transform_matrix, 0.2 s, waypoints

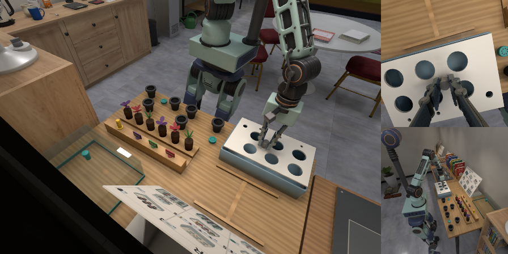R 300 443 118, 4 1 -100, 14 -99 -1, 20. Camera 812 505 644, -53 -43 -73, -65 76 3
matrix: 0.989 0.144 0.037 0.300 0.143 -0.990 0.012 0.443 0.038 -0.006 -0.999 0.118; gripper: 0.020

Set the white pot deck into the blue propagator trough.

matrix: 0.989 0.144 0.035 0.300 0.144 -0.990 0.013 0.443 0.036 -0.008 -0.999 0.112; gripper: 0.012
